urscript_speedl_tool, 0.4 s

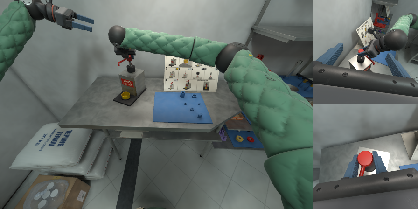R -176 269 747, 0 70 72, 100 0 0, 35. L -328 87 676, 90 32 30, 27 13 -95, 110. Base. Camera 541, 0 68 74, 100 0 0

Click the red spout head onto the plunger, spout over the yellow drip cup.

speedl(in_tool([0.001, 0.000, 0.001, 0.00, -0.02, 0.00]), a=5) # right
rq_move(125) # right
speedl(in_tool([-0.001, -0.001, 0.000, 0.00, 0.00, 0.00]), a=5) # left
rq_move(0) # left
set_base([0.000, 0.000, 0.000])
